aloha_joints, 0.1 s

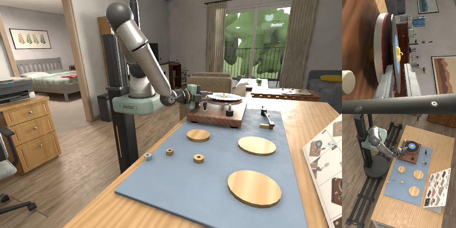R joints 69 51 36 137 86 57 -90, 449 -16 115, 64 76 -11, 7 8 99, 16. Torso joints 527. Base. Camera 668 -895 343, -42 84 -33, 90 43 -4
[1.204, 0.897, 0.626, 2.387, 1.494, 0.988, -1.572, 0.15, 0.527, 0.000, 0.000, 0.000]

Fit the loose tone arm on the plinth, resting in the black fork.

[1.220, 0.891, 0.613, 2.388, 1.465, 1.001, -1.559, 0.15, 0.527, 0.000, 0.000, 0.000]
